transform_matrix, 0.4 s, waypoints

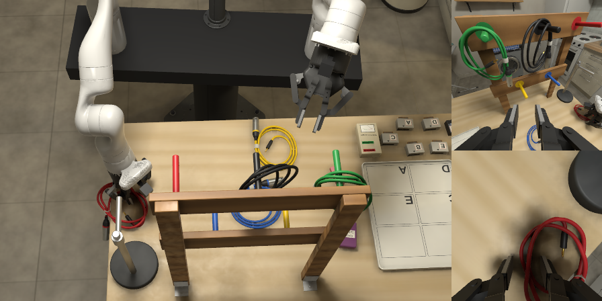R 604 -190 826, 14 15 -98, 73 -68 0, 42. L 593 210 1224, 80 -28 -53, -33 -95 0, 26. Camera 1172 37 2215, -45 0 -89, -3 100 2
right matrix: 0.665 0.734 0.136 0.604 0.719 -0.679 0.148 -0.190 0.201 0.000 -0.980 0.826; gripper: 0.042
left matrix: 0.497 -0.326 0.804 0.593 -0.174 -0.945 -0.275 0.210 0.850 -0.004 -0.527 1.224; gripper: 0.026

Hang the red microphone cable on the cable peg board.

right matrix: 0.665 0.734 0.139 0.604 0.719 -0.679 0.149 -0.189 0.204 0.000 -0.979 0.825; gripper: 0.002
